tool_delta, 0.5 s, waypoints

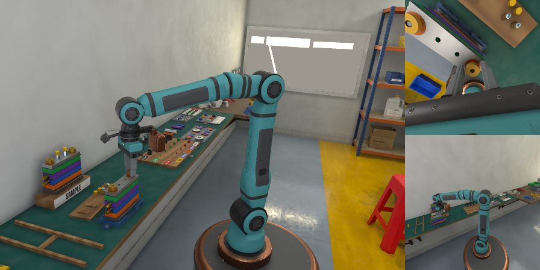R -229 503 1028, 0 100 0, -58 0 82, 32. Base. Camera 1442, 2 32 95, 100 -6 0

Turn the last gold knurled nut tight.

R500500498500501417500 B500500500
